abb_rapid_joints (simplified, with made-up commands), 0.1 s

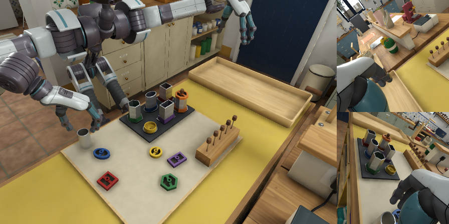R joints 128 84 -77 118 112 -69 -25, 603 -365 109, 1 0 -100, 54 84 0, 57, tips 21 19 153, 30 97 155, 5 96 155. L joints 149 67 -76 114 86 -91 44, 674 323 295, 0 0 -100, -100 4 0, 119, tips 21 14 152, 30 -130 154, 6 -130 154. Torso joints 269. Camera 1202 -523 651, -56 52 -64, 66 75 4
T_ROB_R: MoveAbsJ [128.4,84.4,-76.8,117.6,112.0,-68.9,-24.9], v10, fine, tool0;
T_ROB_R: g_MoveTo 56.7;
T_ROB_R: Set_thumb [21.4,19.3,153.0];
T_ROB_R: Set_index [30.0,96.6,154.6];
T_ROB_R: Set_middle [5.2,96.1,154.9];
T_ROB_L: MoveAbsJ [148.6,67.2,-76.2,113.7,85.5,-91.2,43.7], v10, fine, tool0;
T_ROB_L: g_MoveTo 119.0;
T_ROB_L: Set_thumb [21.5,13.6,151.9];
T_ROB_L: Set_index [29.9,-129.6,153.6];
T_ROB_L: Set_middle [5.8,-130.1,154.5];
Set_torso [269.2];

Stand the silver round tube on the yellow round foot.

T_ROB_R: MoveAbsJ [128.1,84.5,-77.0,117.7,111.8,-68.5,-25.0], v20, fine, tool0;
T_ROB_R: g_MoveTo 54.9;
T_ROB_R: Set_thumb [21.5,21.3,153.1];
T_ROB_R: Set_index [30.1,95.0,154.6];
T_ROB_R: Set_middle [5.7,94.2,154.4];
